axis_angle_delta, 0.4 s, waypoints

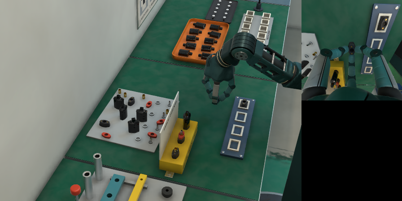R 229 193 72, 2 0 -100, -95 -31 -2, 17, tips 0 -18 152, 15 9 152, -13 7 152. Base. Camera -737 895 979, 71 -34 -62, -43 -90 0

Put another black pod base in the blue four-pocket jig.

position: -5.9 -5.2 -2.2; rotation: -0.59 0.49 -0.63 0.5; gripper: 0.1; thumb: 0.0 0.5 -0.2; index: -0.5 -0.7 -0.3; middle: 0.1 -0.2 -0.1
base: 0.0 0.0 0.0
